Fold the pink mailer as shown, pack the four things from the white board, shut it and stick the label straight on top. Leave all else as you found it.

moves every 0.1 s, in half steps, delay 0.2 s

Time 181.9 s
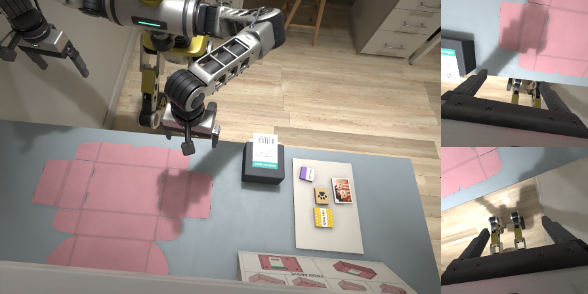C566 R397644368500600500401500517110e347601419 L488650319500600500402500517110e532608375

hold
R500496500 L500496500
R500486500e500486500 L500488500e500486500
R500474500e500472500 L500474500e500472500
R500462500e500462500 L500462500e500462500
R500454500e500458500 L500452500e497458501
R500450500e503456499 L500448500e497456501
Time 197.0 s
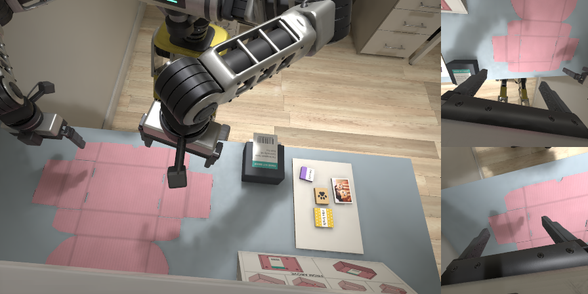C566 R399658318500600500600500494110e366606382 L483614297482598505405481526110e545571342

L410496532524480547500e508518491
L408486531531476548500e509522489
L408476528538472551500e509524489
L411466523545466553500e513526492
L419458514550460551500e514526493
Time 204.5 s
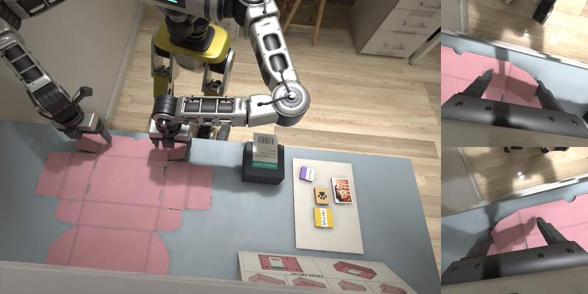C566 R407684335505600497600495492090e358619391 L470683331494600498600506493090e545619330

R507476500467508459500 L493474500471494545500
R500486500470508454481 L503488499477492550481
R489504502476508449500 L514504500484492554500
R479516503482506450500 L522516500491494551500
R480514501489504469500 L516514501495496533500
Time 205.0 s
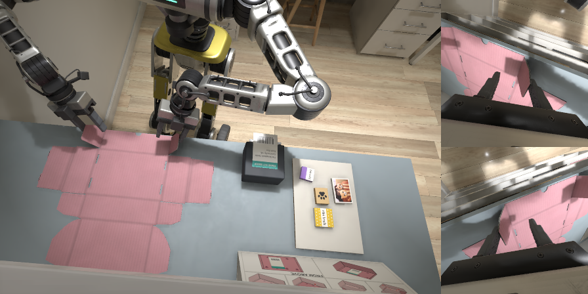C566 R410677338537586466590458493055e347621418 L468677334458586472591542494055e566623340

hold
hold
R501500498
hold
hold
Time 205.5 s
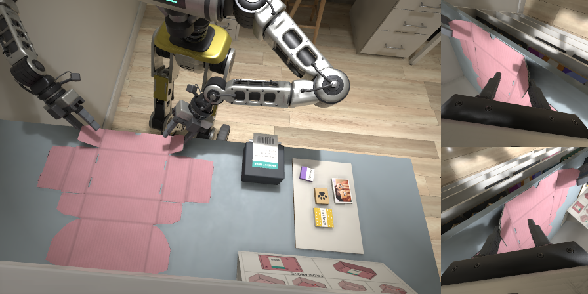C566 R407679339552576460581441494055e346623424 L471679334443576468581559495055e574625347

R492514505500500500474 L502516504500500500475
R486528507 L505528508
R488522507 L503522507
L502506501
R500500500
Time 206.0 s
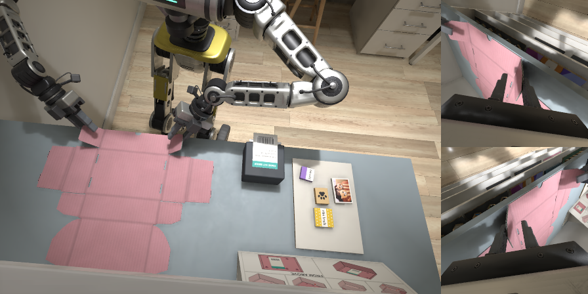C566 R405682340552576460581442494029e346624424 L472682335443576468581559495030e574627348

R500500500500500500470 L500500500500500500470
L500500500
hold
hold
hold
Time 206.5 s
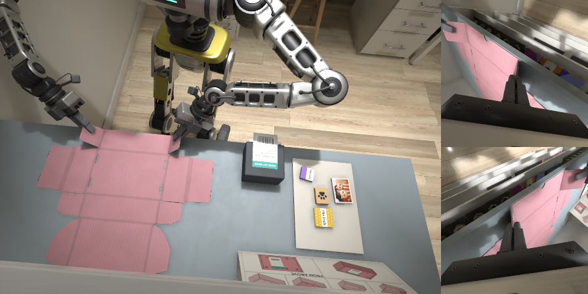C566 R405682340552575460581441494002e346624425 L472683335443576468581559495002e574627348

hold
R499498502519504493500 L502496497519502503500
R501492503538506486500 L506492494539502506500
R501490503544506483500e506496461 L508488491547502509500
R502492504544508483500e508496458 L507490493547500509500
R500492504544510481500e508500465 L507492493546496510500
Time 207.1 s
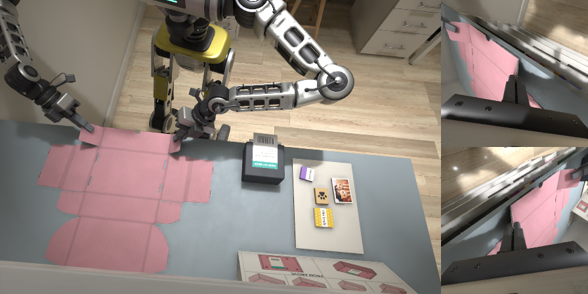C566 R405681340558577474575437479002e347624420 L473681333439578486578562506002e576622349

R500494504543512478500 L507492493545494512500
R500496504541514477500 L507494493545492512500
R500496504540516478500 L505496492545492512500
R500498504539518477500 L505496492543488511500
R498500503539518477500 L504496493541486510500
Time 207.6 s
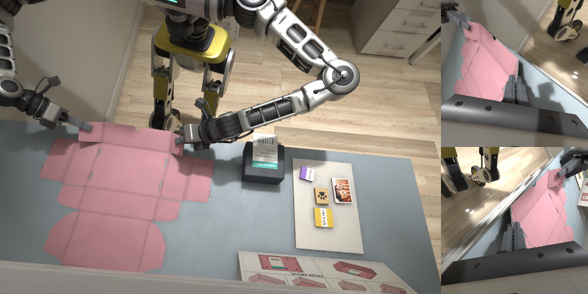C566 R405679341572569494557437447002e349626413 L474679331429569515569563535002e577621350

R500500504537522479500 L504498493540484509500
R500500504536524481500 L505500492539482506500e498504499
R498502506537528483500e500500504 L504500493538478503500e500504500
R498504506536530485500 L504502493538476501500e502506504
R498502506535532490500 L503504495537474498500
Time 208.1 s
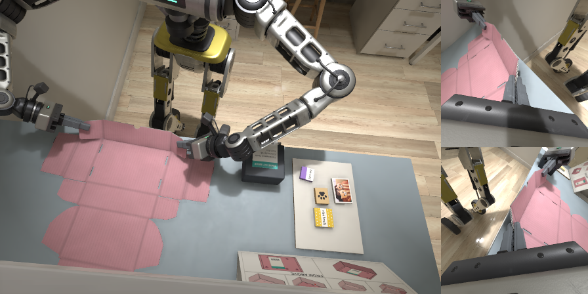C566 R404678342583555499534447422002e350629412 L476678330421555528559553562002e577624350

R500504507536532492500 L503504495537472495500
R500504504535534494500 L502502497534470491500
R501504503535534494500 L502504494534470491500
R500504500537532495500 L500504496535470490500
R501504498537532498500 L500504496535470487500
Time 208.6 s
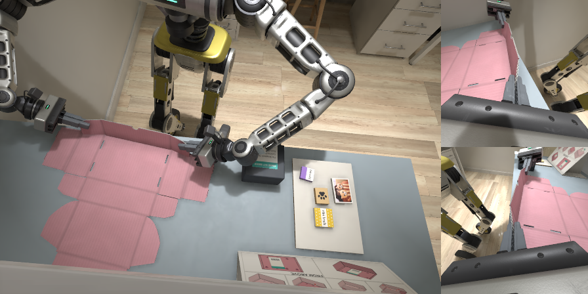C566 R404678344589544488499475403002e349629417 L477679328414544526539525589002e579627352

R499504497537532498500 L499502497536468485500
R500502496536532500500e493482510 L497502498534468484500
R500502496538532501500 L497502498533468486500
R502500497535532501500 L497502498531468485500e506474499
R502502497534532503500 L496500500531468482500
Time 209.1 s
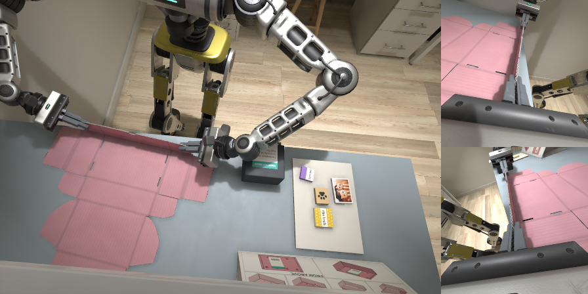C566 R404679343586545477470509405002e347626421 L477679327412545515512491599002e581625354

R503500495536530504500 L496500500531468482500
R503498495536530507500 L496500500530470479500
R506498494537530509500 L494498498530470479500
R504500493537528509500 L493498500530472476500
R504500493536526511500 L492498497530474476500
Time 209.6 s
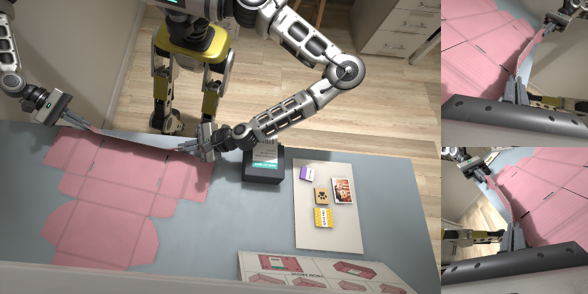C566 R404678342579553469446534423002e346623424 L476678326416554504482466592002e581619353

R505498492537526512500e500466474 L491498496531476475500e470450466
R505498492539524513500 L492498495530476472500e466458468
R505498489539522513500 L490498493528476471500e465470470
R505500489540520516500 L490500493530478469500e466482471
R506500487540520516500 L488500492531480470500e459486468
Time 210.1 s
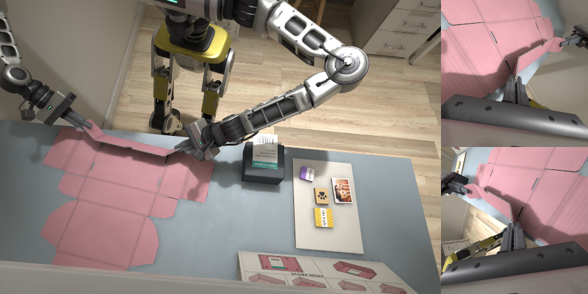C566 R405678340565570471426550455002e346615420 L474678325429570501451450572002e575607347

R504502486541516517500 L489502491531484470500e452486467
R504504483542514516500 L490502489534486470500
R504506483545510512500 L490504489536488471500
R503508485544508509500 L492506487536492473500
R501510484545506508500 L493508486539494477500
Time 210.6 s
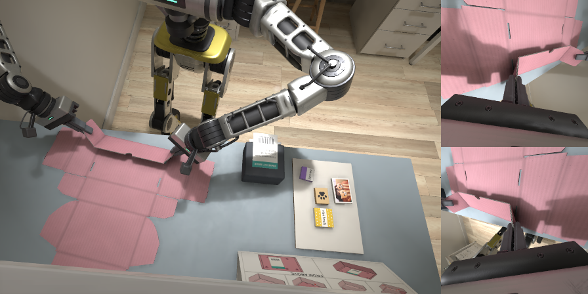C566 R406678336551586495414550492002e352607401 L472678322452586516425450543002e560603336

R499514483547502502500 L493512486544498481500
R498522484548500495500 L494518487546500484500
R499522490535502494500 L497518491534498491500
hold
L500516500510494499500
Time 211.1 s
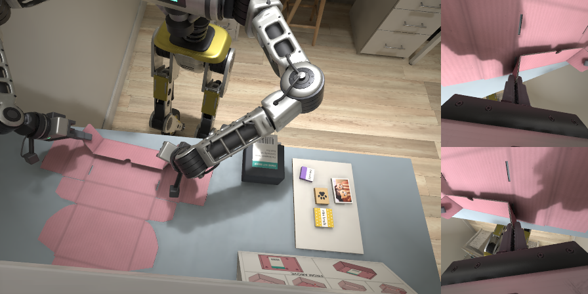C566 R406679332548584524412547509004e363609385 L470679318466584541417452528004e546607330

hold
R502518501505504496500e500502500 L500514500506496502500e498512499
R502514516489504498500 L502512511490496505500e523488508
R503508533471506500500 L504506524474498511500
R502506544462504499500 L503504535467500517500
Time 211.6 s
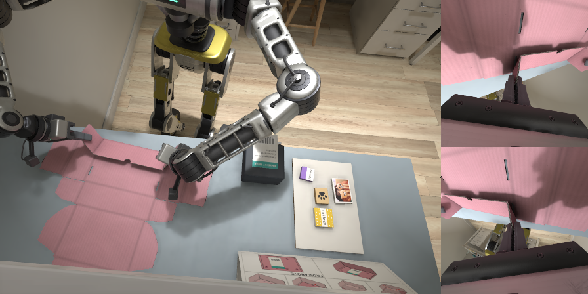C566 R406678333548586520412547507003e361607387 L470679319465586538417453530003e548605331

R502504544460502496500 L502502537464500522500
R501504539459500490500 L505502532465504528500
R501504539458498487500 L505500529468506531500
R500502536459496486500 L505500529471508534500e558510535
R500502533460492484500 L504500527473512535500
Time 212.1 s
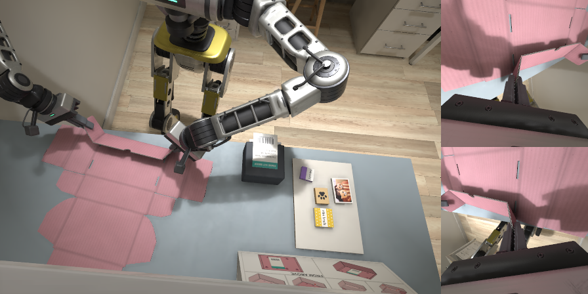C566 R406678343550586490414549485003e348606410 L472678327451586514430451552004e563602338

R499502528461490482500 L505498522474516536500
R499500528461488482500 L505498522475516534500
R497500527461486482500 L504498519475518534500
R495500526460484484500 L505500518475520534500
R498500522462482485500 L505500515475522531500
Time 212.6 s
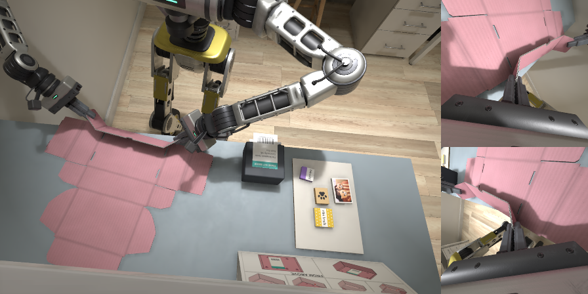C566 R405678351562573471424548456002e344613429 L474678334431572506456452576003e575609346

R498500522463480488500 L505500515474522529500
R498500522464478489500 L503500514475524527500
R497500519466478490500 L503500514476526525500
R498500518468476494500 L503500514478528524500
R498500518470472495500 L501500513476530523500
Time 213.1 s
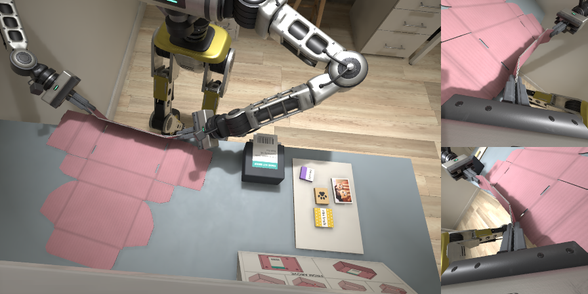C566 R404679357575557466441534427002e344616439 L475679337418557510487465593002e582618354

R497502515471470493500 L500500512477534521500
R499502513473468494500 L498500511480536520500
R499500513476466496500 L499498509484538518500
R500498512479464496500e500504471 L497498508485540516500e480518483
R499500509481462497500 L496498507486540515500e473514475
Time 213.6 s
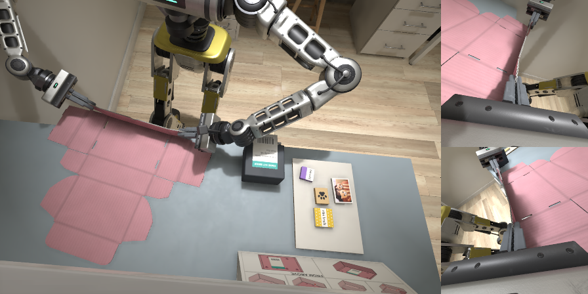C566 R404679362585548476466515407002e345619437 L475679340416548527522485596002e581625355

R499500509485460497500 L494500506488542511500e467512469
R501500510487460499500 L494500506489544510500
R500500507488466500520 L494500506492538509520
R500500507494488498500 L498498506494514506500
R496496507497512501504 L507496504497488501514
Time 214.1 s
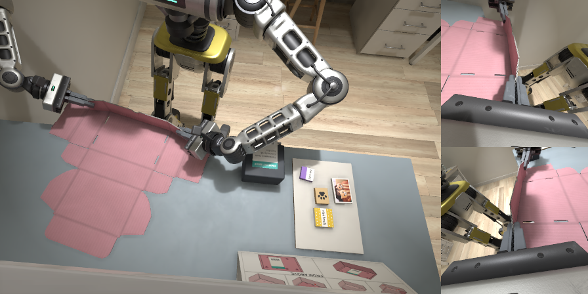C566 R403679364589546500500501400019e345621427 L474679341428546552557498582010e572628347

R466476509501518513500 L533478486493482488500
R437460502503514528515 L553460463486486477514
R433462483507516545500 L544462447480486461500
R447474468512520555515 L525476443477480447516
R457482456514526559500 L511482438478474443500
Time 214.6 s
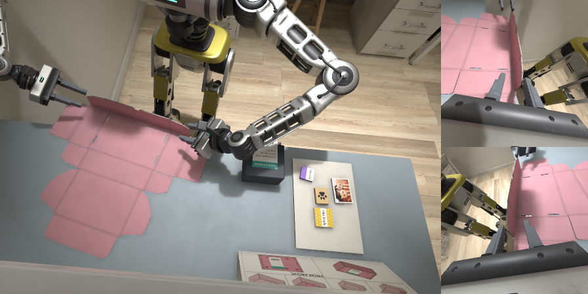C566 R393673364578562491488501401038e344615437 L482673335431562538548499588038e579620351

R463488450516532556510 L502486437481466445509e466452461
R473494447520542546500e499478454 L492494442488456452500
R482500448520552535506e503478444 L482500448496448459506e446468458
R496508447521560523500e507484438 L473508454505440467500
R506516447522566514505e510492433 L465516458511434476505
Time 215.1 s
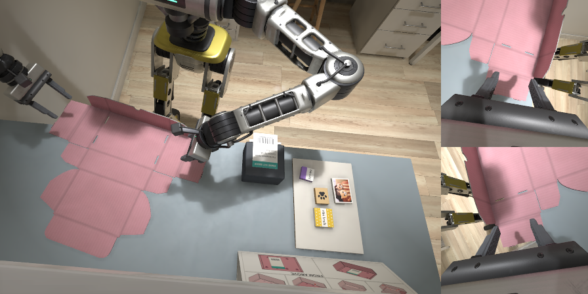C566 R384670351537592485454505411069e344609428 L482670320461591509514496599069e569609342

R510518444520570510500e515488429 L461516461510430480500
R510518447521572509505e519490427 L459518464512428482505
R510516447521574509500 L459518464511426483500
R512518448519574508505 L459518464511428483505
R511520450521572509500 L462518466512428482500
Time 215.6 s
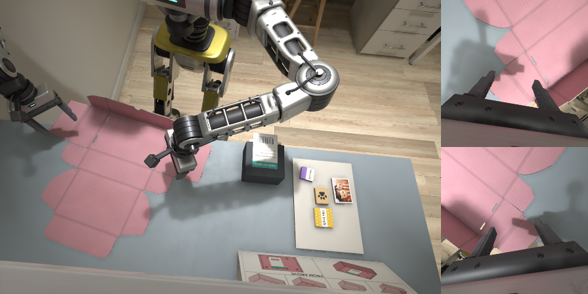C566 R387674336518597487410511458079e349607409 L472674309477597499450489586079e551606332

R511518450521572509505 L461516465512428482506
R514516449518572509500e547494423 L461516465512428482500
R513516454518566509500e550496430 L463516469511434483500e417504492
R507508471511542505500 L478510483505458489500
L492502495
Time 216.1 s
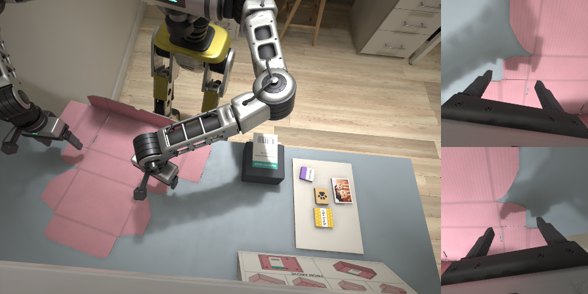C566 R390679323504600498403504524089e360607388 L461679300495600502407495536090e528607327

R500498500
hold
hold
hold
R500536496 L497536498
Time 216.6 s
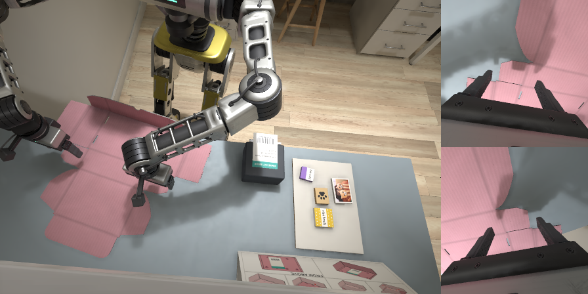C566 R390679322504600499405504530089e362607387 L460679299497600501405497530090e526607327

R503570492 L493568496
R504566493 L495564497
R505534496 L497534498
R508512498 L494512501499500502500
R513508499 L488506504
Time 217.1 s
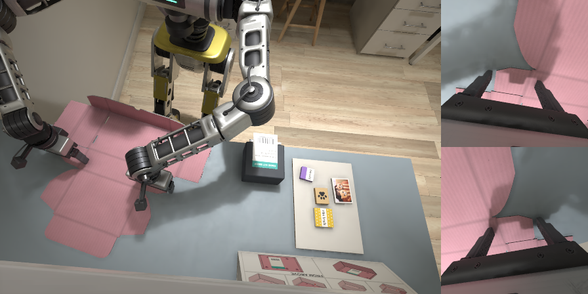C566 R391690320504600499405504530089e363612385 L459690299497600501405497530090e524613327

R517508496 L482506505
R518508495500500500500 L482506505500500500500
R514502497503500509500 L488500504497500491500
R511498498507500519500 L490496505496500481500
R511494498509498520500e528482471 L490492505494500480500
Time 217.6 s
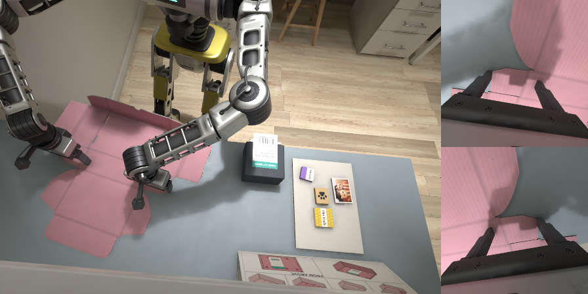C566 R392690320500600500405500531089e365612382 L458690299500600499405501530091e520613327

R511490498505498515500e524482477 L487490506495500485500
R517478496500500500500e506486494 L482478505502500501500
R522464495495500485500e489488510 L478464507506500516500
R529454492492498476500e482486517 L472452510507500526500
R529460492491498473500 L474458511509500527500e533486497
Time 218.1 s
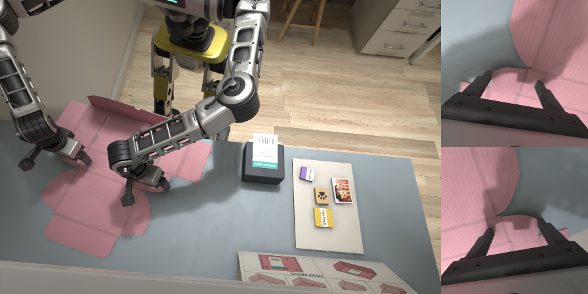C566 R394685319492600502405492531091e368608380 L456685299508600498405508529092e516610327

R502494501 L501494503507502519500e537500498
R475530510498500489500 L528530494
R469554511 L532554492
R482554505 L515556495
R504534500 L494536501
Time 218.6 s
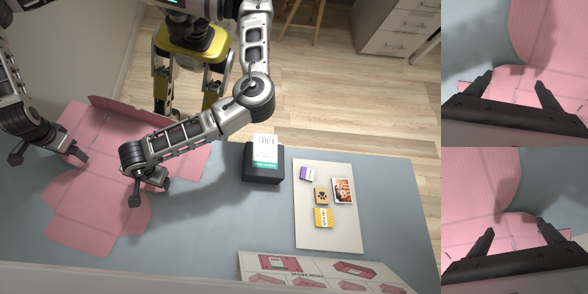C566 R392686320505600499405505531089e363610385 L458686299495600502405495530090e524611327

R516510494 L485510505
R518490495502498501500 L485488505500500500500
R514476497 L489474502e491480499
R515462495504498493500 L486460503508500503500
R518456495511498483497 L482456505517502506497
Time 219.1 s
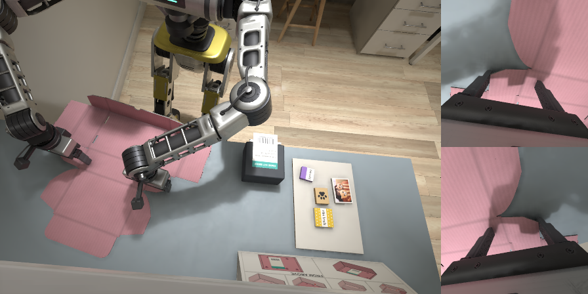C566 R393689319504600500405504530090e365612383 L457689299496600502405496530091e522614327

R517456492518498471500 L482458505532504513500
R516460494522496459489 L485462505541506522487
R509470497517492452500 L493470503543506530500
R502484501512490448481 L500484500539508535480
R488502504504492446500 L512502496534508539500
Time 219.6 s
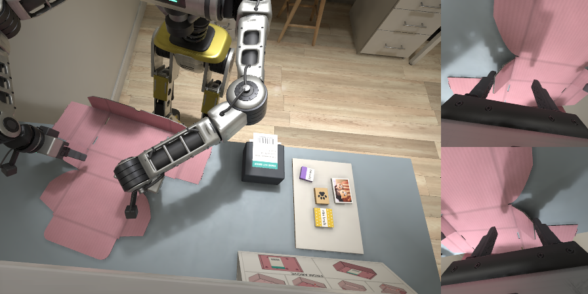C566 R397677318532594515408527529076e368614380 L453677301481593530408472529076e520615327

R481518504498494448473 L520518491528506542474
R477530499497496465500 L519530486518504531500
R482532495498498484500 L511532486509502515500
R489522495 L504522491
R497508498500500500470 L502508497500500500470
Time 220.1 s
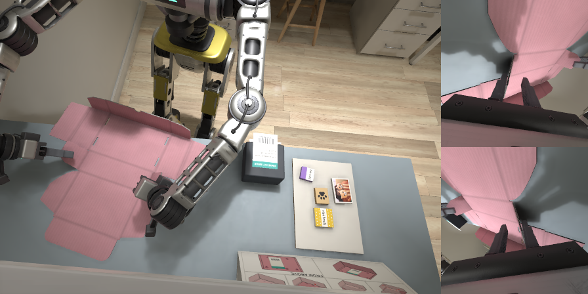C566 R393681318563576518423558525030e371624379 L456681298459576550422442524030e521625328

R500502500
hold
hold
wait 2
R499500502491502511500 L497496501487500499500
R499494502481502521500e436468547 L494492501472498496500e563472491
